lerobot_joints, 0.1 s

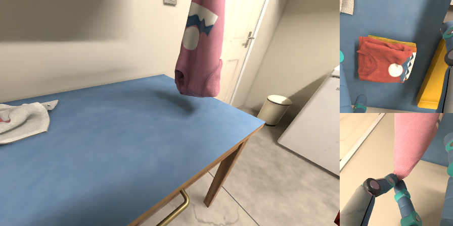R joints 119 77 -73 95 94 -104 -15, 478 -344 496, 47 -20 -86, 52 85 8, 0, tips 0 -7 125, 75 0 122, 0 4 127, -75 0 122. L joints 64 88 -32 109 -73 112 -79, 379 411 318, 0 0 -100, -51 -86 0, 126, tips 0 73 123, 93 0 112, 0 -72 123, -93 0 112. Torso joints 436. Base. Head -29 34. Camera 154 -42 246, 72 -39 -57, -48 -88 0
{"right_j1.pos": 119.2, "right_j2.pos": 76.6, "right_j3.pos": -73.4, "right_j4.pos": 95.1, "right_j5.pos": 94.0, "right_j6.pos": -104.4, "right_j7.pos": -15.1, "right_grip.pos": 0, "right_thumb_x.pos": 0.0, "right_thumb_y.pos": -6.5, "right_thumb_z.pos": 125.1, "right_index_x.pos": 75.5, "right_index_y.pos": 0.0, "right_index_z.pos": 121.6, "right_middle_x.pos": 0.0, "right_middle_y.pos": 4.0, "right_middle_z.pos": 127.0, "right_ring_x.pos": -75.3, "right_ring_y.pos": 0.0, "right_ring_z.pos": 122.0, "left_j1.pos": 63.6, "left_j2.pos": 87.8, "left_j3.pos": -32.1, "left_j4.pos": 108.9, "left_j5.pos": -73.4, "left_j6.pos": 112.0, "left_j7.pos": -78.8, "left_grip.pos": 100, "left_thumb_x.pos": 0.0, "left_thumb_y.pos": 72.8, "left_thumb_z.pos": 123.0, "left_index_x.pos": 92.7, "left_index_y.pos": 0.0, "left_index_z.pos": 111.6, "left_middle_x.pos": 0.0, "left_middle_y.pos": -72.5, "left_middle_z.pos": 122.8, "left_ring_x.pos": -92.8, "left_ring_y.pos": 0.0, "left_ring_z.pos": 111.6, "t1.pos": 436.0, "forward.pos": 0.0, "left.pos": 0.0, "turn_left.pos": 0.0, "pan.pos": -28.6, "tilt.pos": 34.4}

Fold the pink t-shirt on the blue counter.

{"right_j1.pos": 118.1, "right_j2.pos": 76.9, "right_j3.pos": -73.7, "right_j4.pos": 95.9, "right_j5.pos": 93.9, "right_j6.pos": -104.1, "right_j7.pos": -12.3, "right_grip.pos": 0, "right_thumb_x.pos": 0.0, "right_thumb_y.pos": 25.1, "right_thumb_z.pos": 99.6, "right_index_x.pos": 76.2, "right_index_y.pos": 0.0, "right_index_z.pos": 122.2, "right_middle_x.pos": 0.0, "right_middle_y.pos": -42.5, "right_middle_z.pos": 84.4, "right_ring_x.pos": -75.2, "right_ring_y.pos": 0.0, "right_ring_z.pos": 121.4, "left_j1.pos": 63.6, "left_j2.pos": 87.8, "left_j3.pos": -32.0, "left_j4.pos": 108.9, "left_j5.pos": -73.4, "left_j6.pos": 112.0, "left_j7.pos": -78.8, "left_grip.pos": 100, "left_thumb_x.pos": 0.0, "left_thumb_y.pos": 72.5, "left_thumb_z.pos": 122.8, "left_index_x.pos": 95.9, "left_index_y.pos": 0.0, "left_index_z.pos": 108.5, "left_middle_x.pos": 0.0, "left_middle_y.pos": -72.4, "left_middle_z.pos": 122.9, "left_ring_x.pos": -95.9, "left_ring_y.pos": 0.0, "left_ring_z.pos": 108.4, "t1.pos": 436.0, "forward.pos": 0.0, "left.pos": 0.0, "turn_left.pos": 0.0, "pan.pos": -28.5, "tilt.pos": 34.4}
